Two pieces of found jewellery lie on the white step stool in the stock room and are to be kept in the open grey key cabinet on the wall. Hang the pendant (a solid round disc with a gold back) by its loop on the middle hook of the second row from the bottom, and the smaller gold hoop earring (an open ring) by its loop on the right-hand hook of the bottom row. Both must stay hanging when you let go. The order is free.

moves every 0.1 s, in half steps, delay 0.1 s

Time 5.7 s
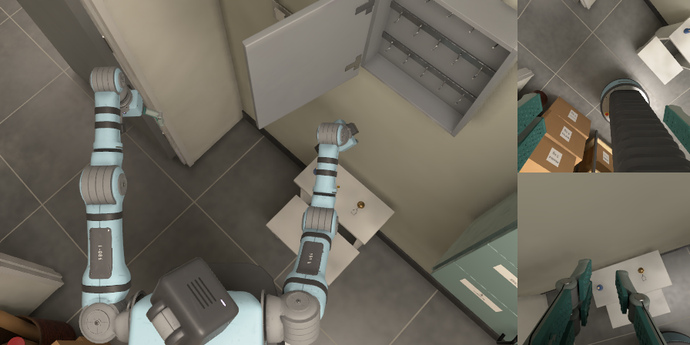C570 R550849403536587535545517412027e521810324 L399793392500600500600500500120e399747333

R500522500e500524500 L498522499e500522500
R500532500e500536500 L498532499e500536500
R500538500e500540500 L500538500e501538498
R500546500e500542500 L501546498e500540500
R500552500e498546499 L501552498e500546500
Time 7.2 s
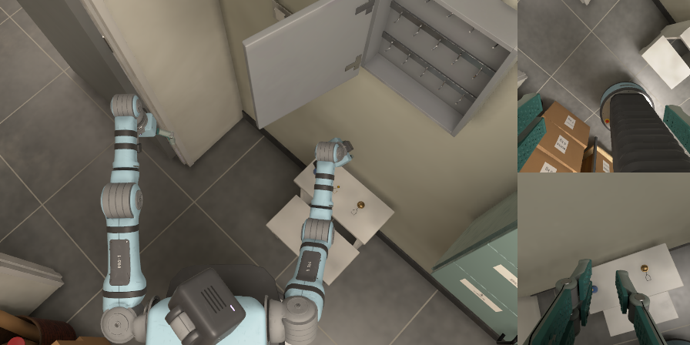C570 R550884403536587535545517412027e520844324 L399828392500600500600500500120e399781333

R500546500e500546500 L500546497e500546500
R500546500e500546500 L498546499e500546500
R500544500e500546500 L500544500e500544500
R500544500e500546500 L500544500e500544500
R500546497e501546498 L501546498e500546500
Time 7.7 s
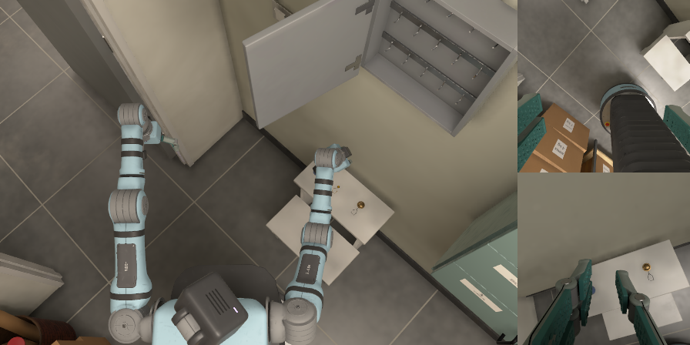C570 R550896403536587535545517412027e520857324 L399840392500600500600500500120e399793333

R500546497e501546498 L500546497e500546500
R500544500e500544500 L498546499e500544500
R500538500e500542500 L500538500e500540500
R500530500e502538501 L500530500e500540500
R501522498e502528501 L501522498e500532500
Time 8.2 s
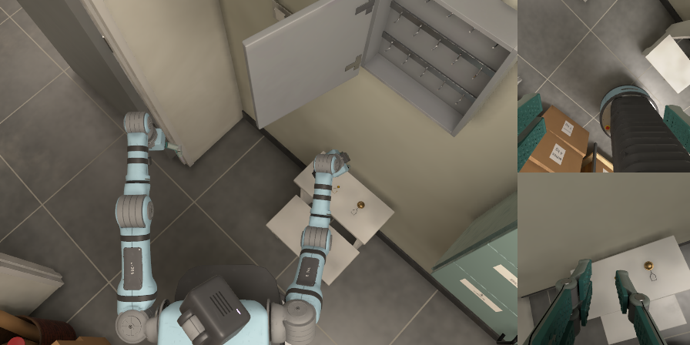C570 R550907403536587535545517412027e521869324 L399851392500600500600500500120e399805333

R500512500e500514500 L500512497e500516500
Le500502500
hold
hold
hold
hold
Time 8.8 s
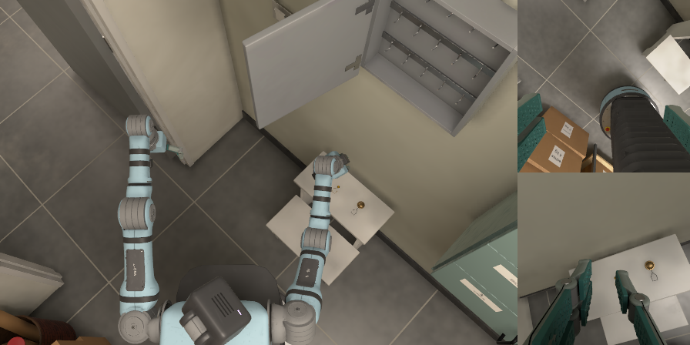C570 R550909403536587535545517412027e521870325 L399853392500600500600500500120e399807333

R500506500 L500506500
R500514500e500514500 L500514500e500514500
R500522497e500526500 L500524500e500528500
R500532497e500536500 L500534500e500536500
R500540500e500538500 L500540500e500536500
R500550500e500542500 L500550500e500542500
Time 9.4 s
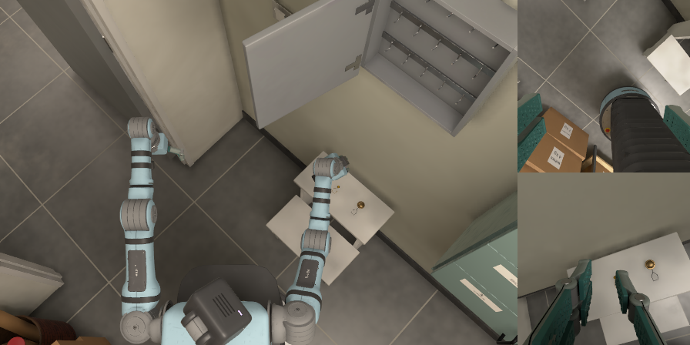C570 R550915403536587535545517412027e521877324 L399859392500600500600500500120e399813333

R500554500e498544499 L500554500e499546502
R500550500e500546500 L500550500e500546500
R500542500e500544500 L500542500e500542500
R500540500e500542500 L500540497e500542500
R500546500e500544500 L500546497e500546500
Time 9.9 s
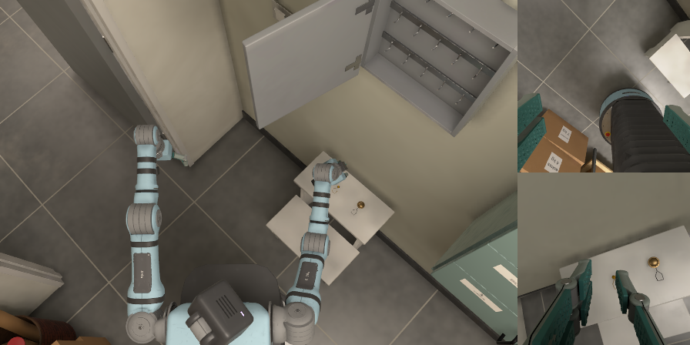C570 R550929403536587535545517412027e520889324 L399873392500600500600500500120e399826333

R500546500e500546500 L500548500e500546500
R500546500e500548500 L500548500e500546500
R500544500e500546500 L500544500e500544500
R498546499e500546500 L500544497e500544500
R498544499e500546500 L500544497e500544500
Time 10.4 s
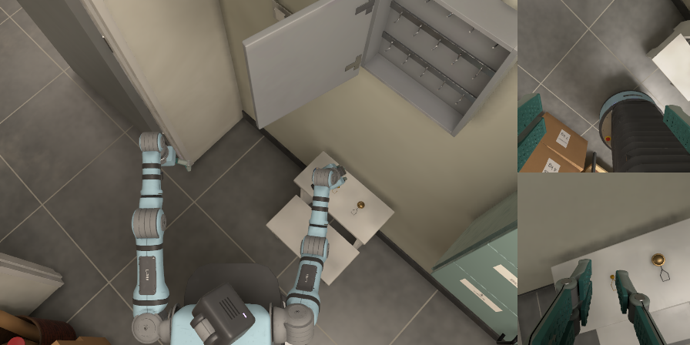C570 R550941403536587535545517412027e520902324 L399885392500600500600500500120e399838333

R500546500e500546500 L500548500e500546500
R500546500e500544500 L500546500e500546500
R501548498e500546500 L501546498e500546500
R500546500e500546500 L500546497e500546500
R500544500e500546500 L498546499e500546500
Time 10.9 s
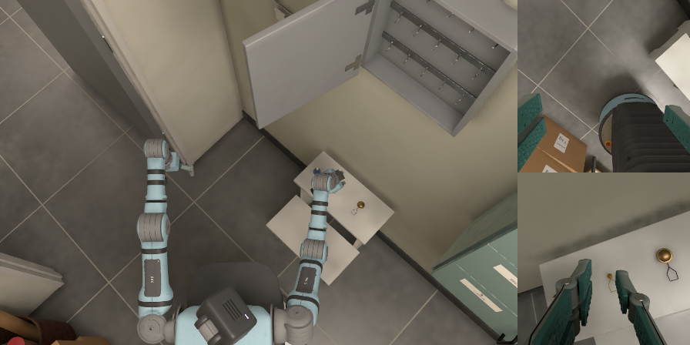C570 R550954403536587535545517412027e520915324 L399898392500600499600500500120e399851333

R500544500e500546500 L498546499e500546500
R500546500e500546500 L500546500e500546500
R500544500e500544500 L501544498e500544500
R498540499e500544500 L501540498e500542500
R500530500e500540500 L500530500e500540500
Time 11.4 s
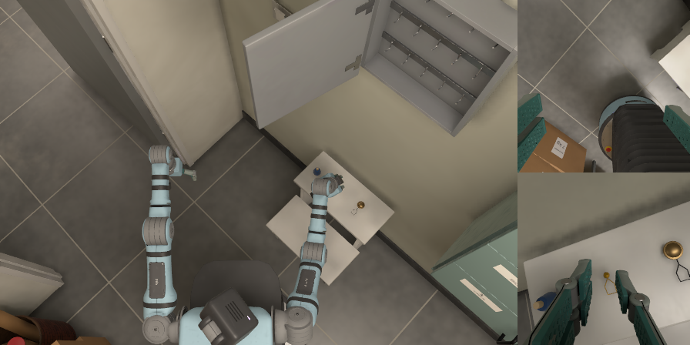C570 R550966403536587535545517412027e520927324 L399910392500600499600500500120e399863333

R500520500e502528501 L498520499e500530500
R501512498 L498514499e500516500
L500504500e500504500
hold
hold
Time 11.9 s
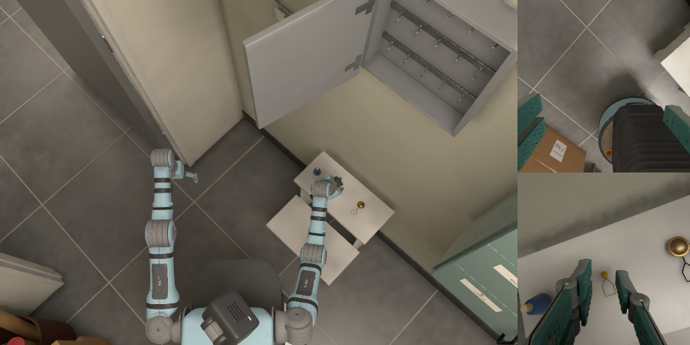C570 R551970403536587535545517412027e521931324 L399914392500600500600500500120e399867333

hold
R499518502
R501536506
R503548510500498500500
R503548512
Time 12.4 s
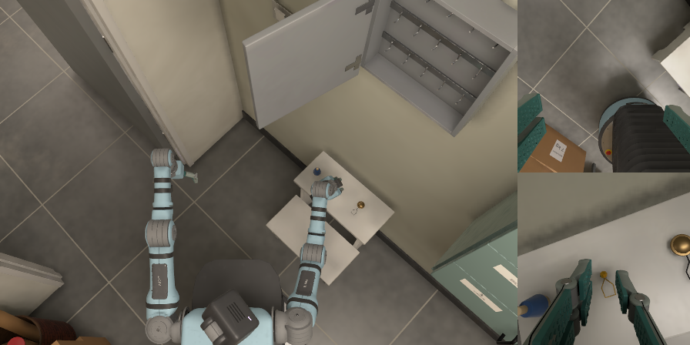C570 R551975404536587534545516412027e520930325 L399914392500600500600500500120e399867333

R506538512
R510526510
R508512506
hold
R500500500
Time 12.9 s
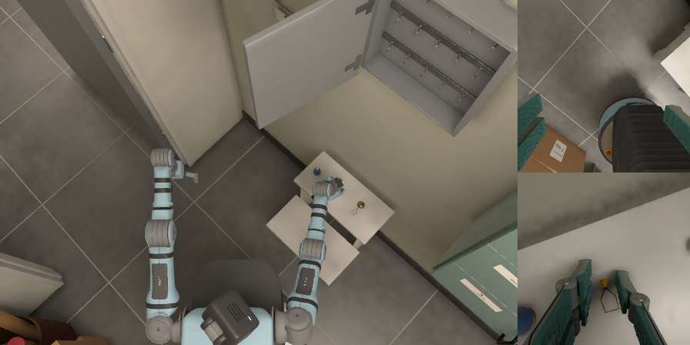C570 R552983406536587535545516412027e520925328 L399914392500600500600500500120e399867333

hold
hold
R500502500
R500504500
R500506500
R500508500
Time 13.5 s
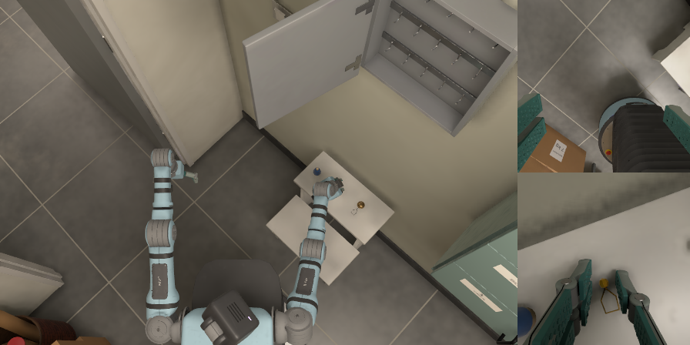C570 R552983406536587535545517412027e520925328 L399914392500600500600500500120e399867333

R500500500
hold
hold
hold
hold
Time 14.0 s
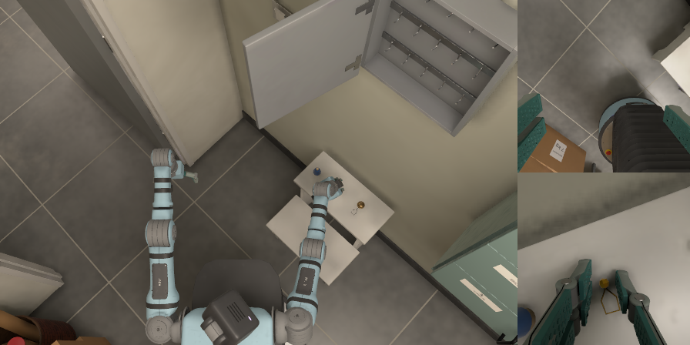C570 R552983406536587535545517412027e520925328 L399914392500600500600500500120e399867333

hold
R500500500500500500483
hold
hold
hold
hold
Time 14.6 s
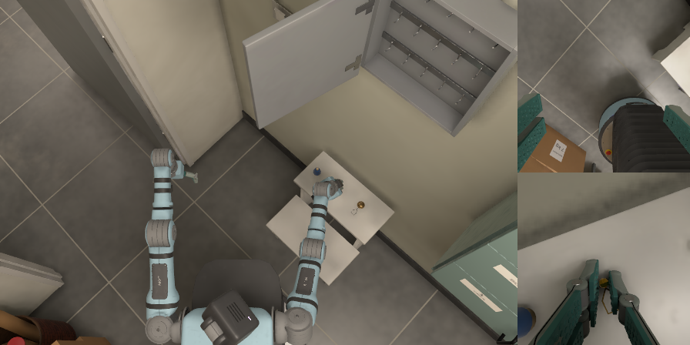C570 R552983406536587535545517413011e520925328 L399914392500600500600500500120e399867333

hold
hold
R501496498 L500494500e500496500
R501488498e500488500 L500486500e500488500
R500478500e500478500 L500478500e500478500
R500468500e500470500 L500472500e500470500
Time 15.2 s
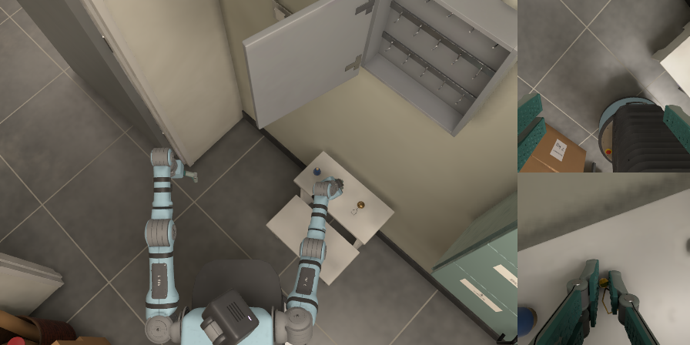C570 R552981406536587535545517412011e520923328 L399911392500600500600500500120e399865333

R500460500e500464500 L500462500e500462500
R500454500e500460500 L500454500e500464503
R500448500e500460497 L500448500e499470504
R498450499e501460498 L500452500e499468504
R498454499e500458500 L500454500e499460502
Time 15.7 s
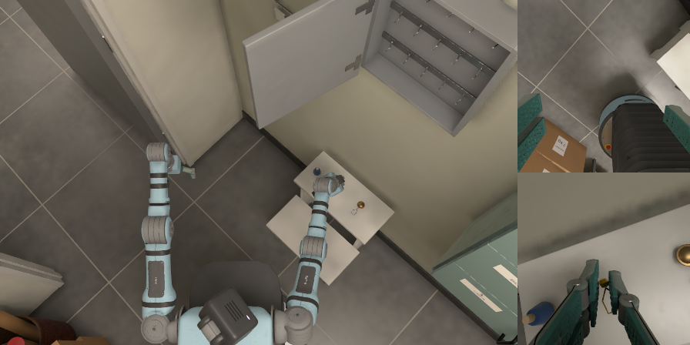C570 R552968406536587535545517412011e520912327 L399899392500600500600500500120e399856334

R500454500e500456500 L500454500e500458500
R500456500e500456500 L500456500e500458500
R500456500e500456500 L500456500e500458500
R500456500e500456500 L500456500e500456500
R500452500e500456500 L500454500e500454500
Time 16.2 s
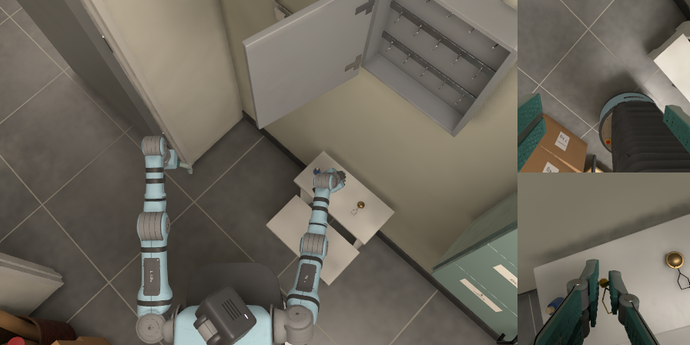C570 R552956406536587535545517413011e520900327 L399886392500600500600500500120e399844334

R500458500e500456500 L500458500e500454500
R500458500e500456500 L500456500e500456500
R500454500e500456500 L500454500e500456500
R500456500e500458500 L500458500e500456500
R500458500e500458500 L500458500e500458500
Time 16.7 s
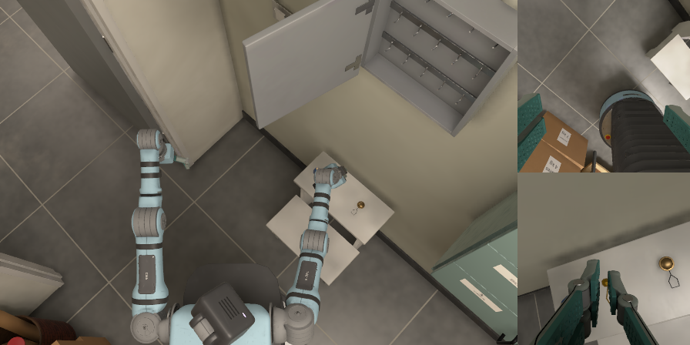C570 R552944406536587535545517413009e520888327 L399875392500600500600500500120e399832334

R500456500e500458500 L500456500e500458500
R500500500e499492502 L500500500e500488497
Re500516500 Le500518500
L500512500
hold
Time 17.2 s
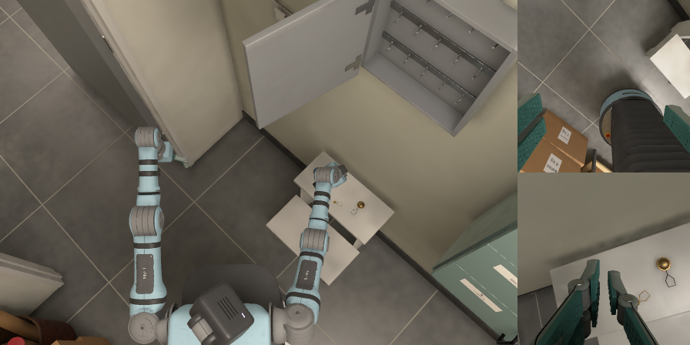C570 R552942407536587535545517413009e520885328 L399872393500600500600500500120e399830334

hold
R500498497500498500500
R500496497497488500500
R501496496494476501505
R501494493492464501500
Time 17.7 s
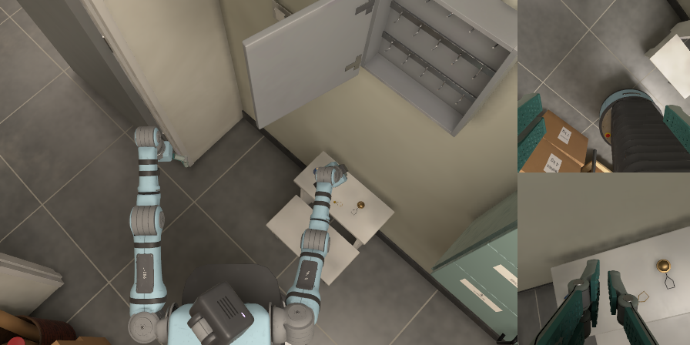C570 R552941406532587536553515417011e522887326 L399872392500600500600500500120e399830334

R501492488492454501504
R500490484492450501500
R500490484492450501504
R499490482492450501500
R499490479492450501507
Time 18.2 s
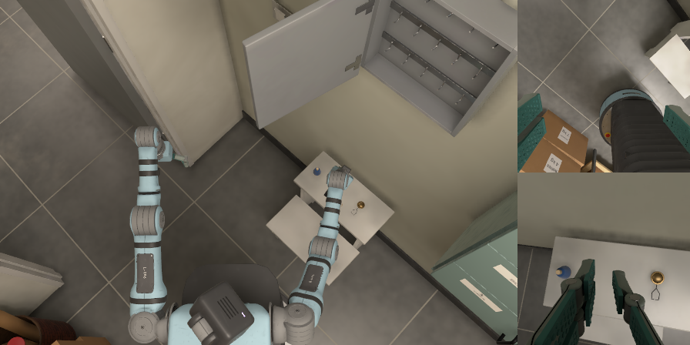C570 R552939402515590540584509447019e529892321 L399872392500600500600500500120e399830334

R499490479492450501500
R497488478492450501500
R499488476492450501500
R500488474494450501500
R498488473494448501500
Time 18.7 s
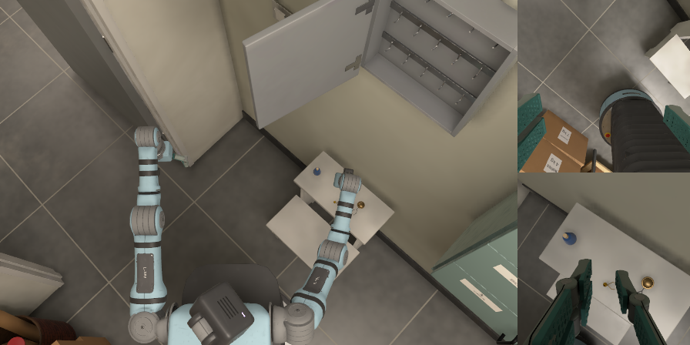C570 R552936396497593537599507490026e536891318 L399872392500600500600500500120e399830334

R497488472493448502500
R497488472493450502500
R495488471494452501500
R497490475496460502500
R499494482496470502500
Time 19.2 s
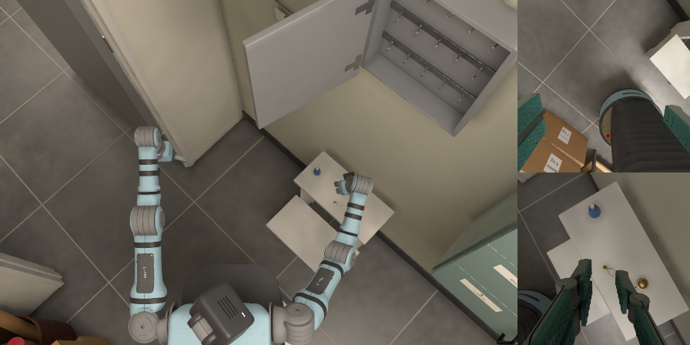C570 R551933389482594528594508533026e540888317 L399872392500600500600500500120e399830334

R500496490497484500500
hold
hold
R500500500500500500500
R500506500e500508500 L500506500e500498497
R498518499e500520500 L500518500e500510497
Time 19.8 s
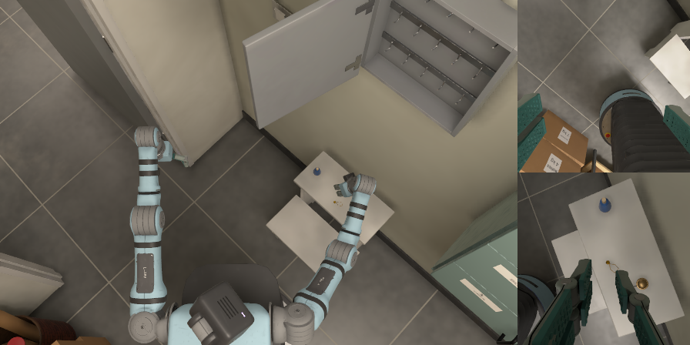C570 R551933388480594526591508540026e541888317 L399873392500600500600500500120e399830334

R498530499e500532500 L500530500e500526497
R500542500e500540500 L500542500e500530497
R502548501e499542502 L500548500e501524493
R500546500e500542500 L500546500e501522493
R500540500e500540500 L500538497e500532497
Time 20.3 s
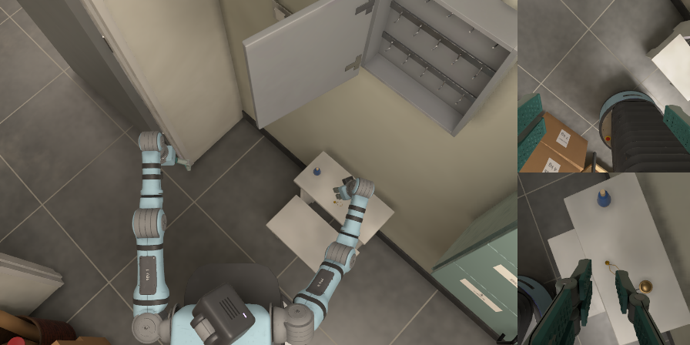C570 R551944387480595526591508540026e541898317 L399884392500600500600500500120e399837333

R500536500e500540500 L498534499e500540500
R500538500e500540500 L500540500e500540500
R500538500e500540500 L500540500e500540500
R500540500e500540500 L500538500e500538500
R500536500e500538500 L500536500e500536500
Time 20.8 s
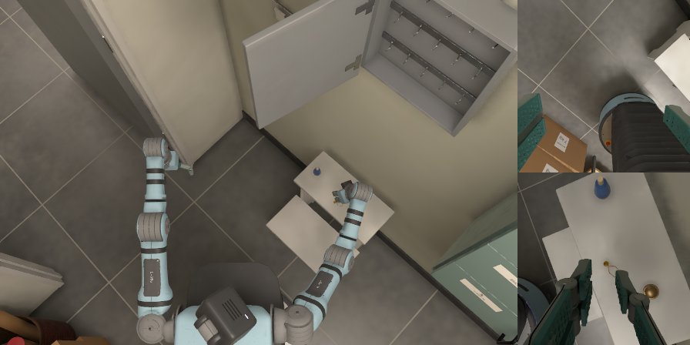C570 R551955388480595526591508540026e541908317 L399895392500600500600500500120e399848333

R500534500e500536500 L500534500e500536500
R498536499e500538500 L500536497e500534497
R498538499e500540500 L500538497e500538500
R500536500e500538500 L500538500e500540500
R500538500e502538501 L500538500e500542500
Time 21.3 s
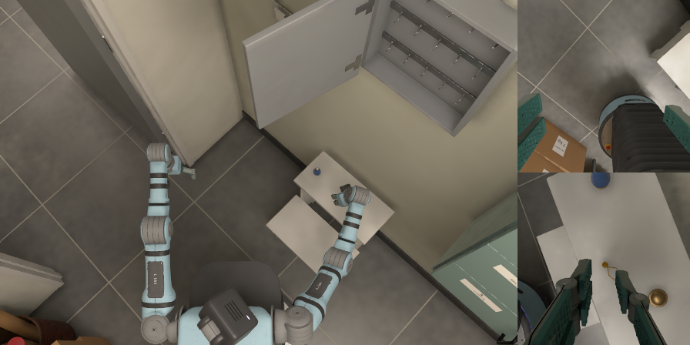C570 R551965387480595526591508540026e541919317 L399905392500600500600500500120e399858333

R500536500e500538500 L500536500e500540500
R500534500e502538501 L500536500e499544502
R500528500e502536501 L500528500e501554506
R500516500e502524501 L500516500e501542506
Re502510501 Le500518503
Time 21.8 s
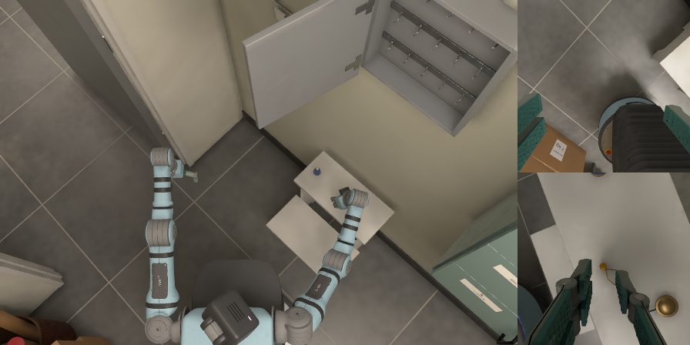C570 R551973388480595526591508540026e541928317 L399913392500600500600500500120e399870334

hold
hold
hold
R511508506507502491500
R520514513515504481500
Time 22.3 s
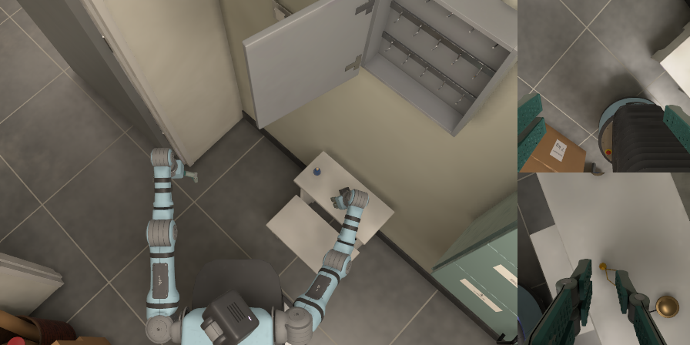C570 R551974388483594528592505540026e541929316 L399913392500600500600500500120e399870334

R525520520520506475500
R525526523521506473500
R517526521515504481500
R506524515
R501514508
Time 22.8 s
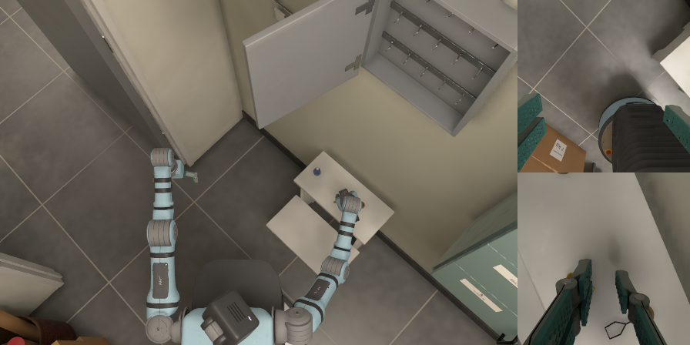C570 R556980393500592540592484535026e539935313 L399913392500600500600500500120e399871334

R500504503501500498500
hold
hold
R500502500
R500506500
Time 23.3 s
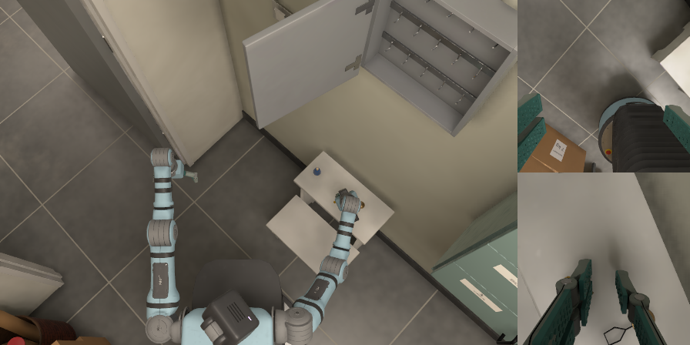C570 R557980393501591541592484535026e538935313 L399913392500600500600500500120e399871334

R498510499
R498512499
R500512500
R500500500
hold
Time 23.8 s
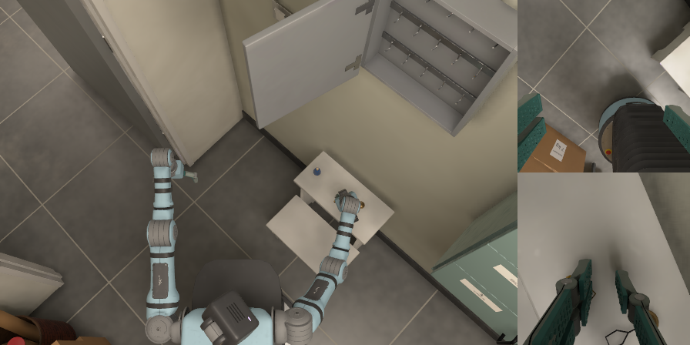C570 R556982393501591541592484535026e538936313 L399913392500600500600500500120e399871335

hold
hold
hold
hold
R499500494
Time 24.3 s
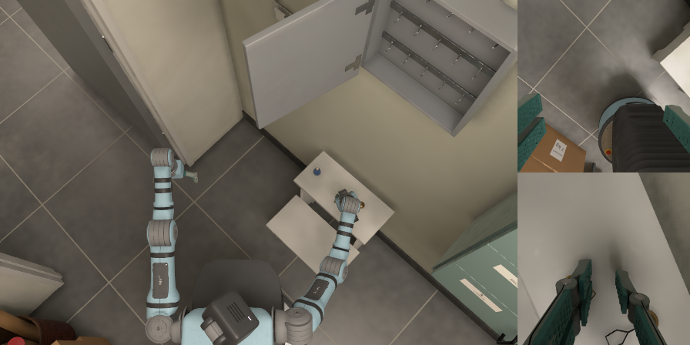C570 R556982393501591541592484535026e538936313 L399913392500600500600500500120e399871335

R497500490
R495500483
R493502479
R492502478
R492500478
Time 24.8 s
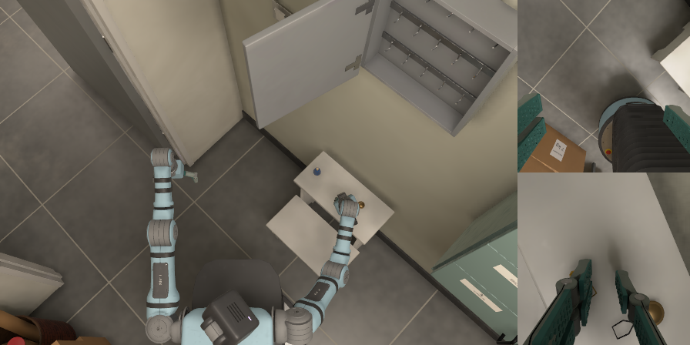C570 R555982389501591541592483535026e540940308 L399913392500600500600500500120e399871335

R493500479
R495500483
R498492493
R498482499499500502500
R496478502493504509500
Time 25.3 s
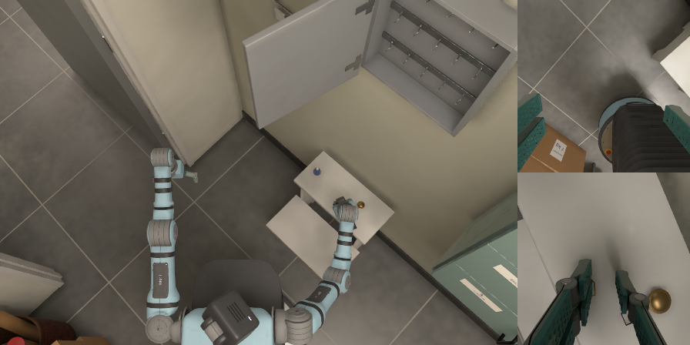C570 R554980386501591541592483535026e541941305 L399913392500600500600500500120e399871335

R492482501488506519500
R488488503485506522500
R483494505484508523500
R483498505484508523500
R488500503487506520500
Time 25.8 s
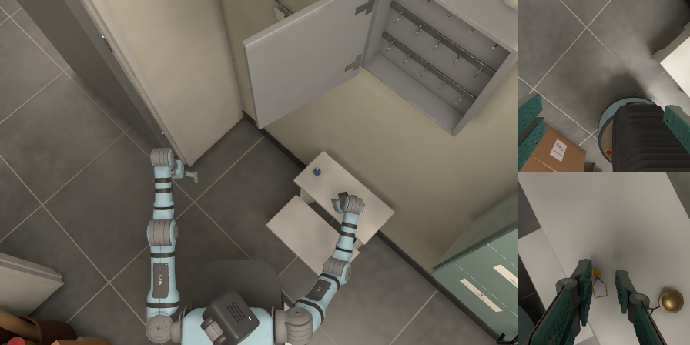C570 R551978387485594529595507530026e540933314 L399913392500600500600500500120e399871335

R492500501493504512500
R497500500
hold
hold
R500502500500506497500
R500504500501514496500
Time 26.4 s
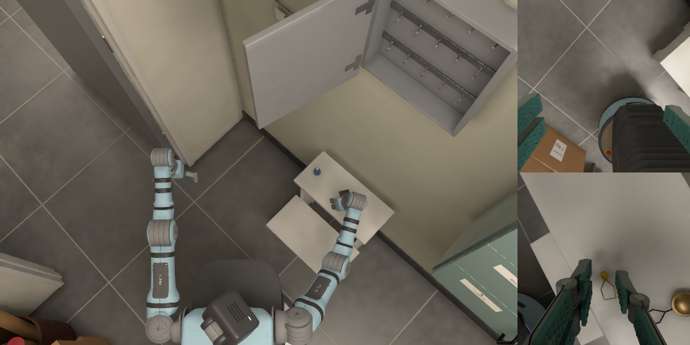C570 R550978387481595526596512526026e540931316 L399913392500600500600500500120e399871335

R496510502504518495500
R495516503504518495500
R495518506502512497500
R497516508
R499510504
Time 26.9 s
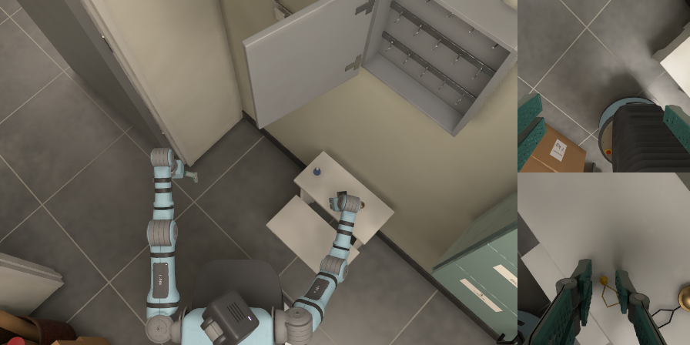C570 R549982388487594530599509514026e538935314 L399913392500600500600500500120e399871335

hold
hold
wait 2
R498504499
R498506499
R500508500
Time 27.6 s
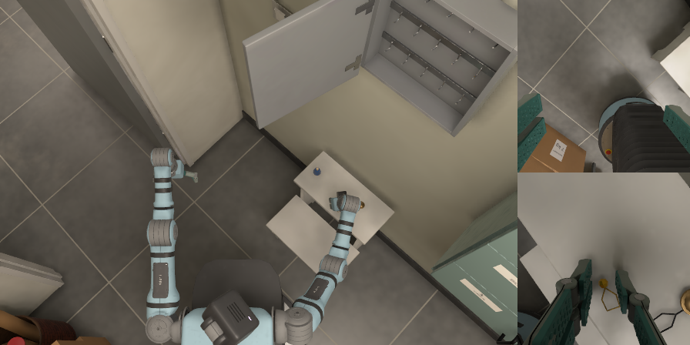C570 R549983388487594530599509514026e538935314 L399913392500600500600500500120e399871335

R500510500
hold
R500500500500500500483
hold
hold
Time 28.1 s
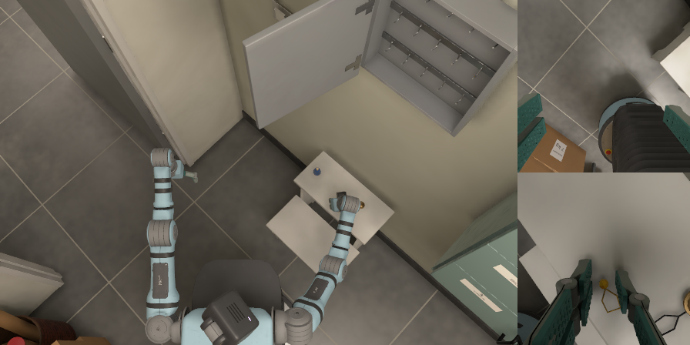C570 R549984388487594530599509515021e538935314 L399913392500600500600500500120e399872335

hold
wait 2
R500498500 L500498500
R500492500e500492500 L500492500e500492500
R500480500e500482500 L500482500e500482500
R500470500e500470500 L500472500e500470500
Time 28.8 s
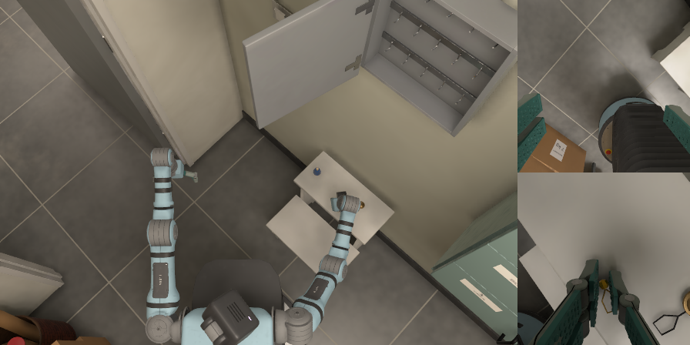C570 R549983388487594530599509514011e538933314 L399912392500600500600500500120e399870335

R500462500e500462500 L500462500e500462500
R500454500e500456500 L500452500e500456500
R498446499e502454501 L500446500e500454500
R498444499e502454501 L500444500e500452500
R500448500e502452501 L500448500e500452500
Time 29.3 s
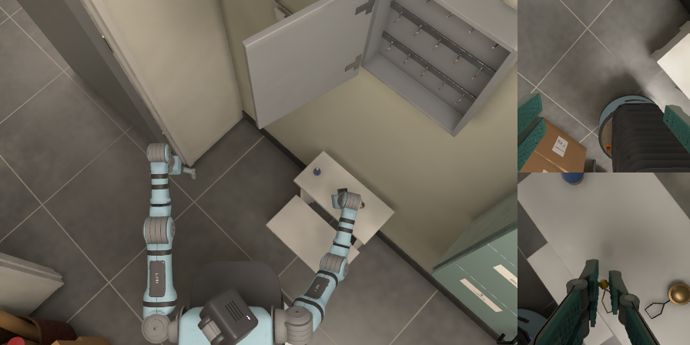C570 R548970388487594531599508514011e538922314 L399900392500600500600500500120e399858335

R501454498e502452501 L500454500e500452500
R501456498e500454500 L499456502e500454500
R500452500e500454500 L499452502e500454500
R500452500e499454502 L500452500e500454500
R500454500e500454500 L500454500e500454500
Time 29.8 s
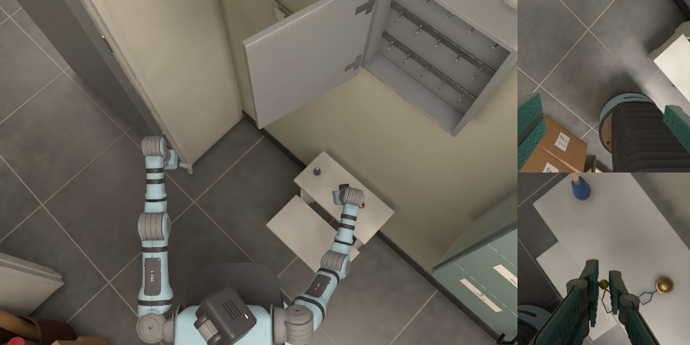C570 R549957388487594531599509514011e538909314 L399886392500600500600500500120e399845334

R500454500e500454500 L502454501e500454500
R498456499e500456500 L499456502e500454500
R498454499e500456500 L499454502e500454500
R500452500e500454500 L499452502e500452500
R500454500e499454502 L500452500e500454500
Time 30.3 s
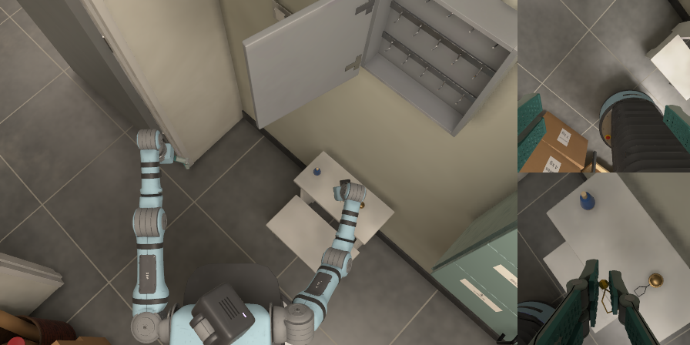C570 R549945388487594531599509514011e538896314 L399874392500600500600500500120e399832334

R500456500e499454502 L500454500e500454500
R500456500e500456500 L502456501e500456500
R500454500e500456500 L502456501e500456500
R500456500e500456500 L500458500e500456500
R500464500e497456500 L499464502e500458500
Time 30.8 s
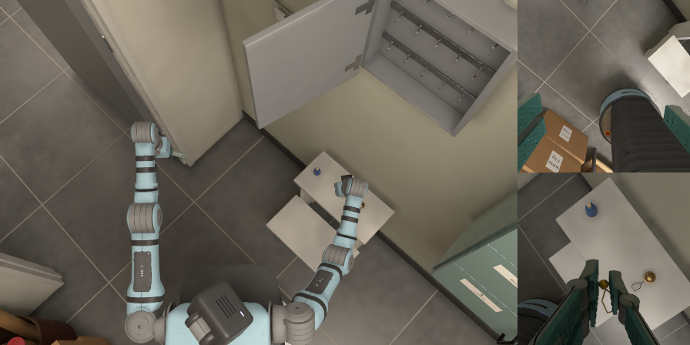C570 R549932388487594530599509514011e538884314 L399862392500600500600500500120e399820335

R500476500e497468500 L499474502e500468500
R500484500e500482500 L500484500e500480500
hold
hold
R507478501498496493500
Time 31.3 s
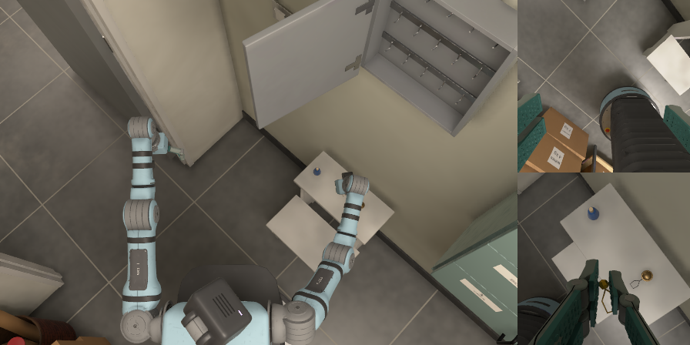C570 R549928388487594530599509515011e538879314 L399857392500600500600500500120e399816335

R514454501497490485500
R522426505494482475500
R528408507492476468500 L498498499
R532396508490474464500
R533394506490474461500
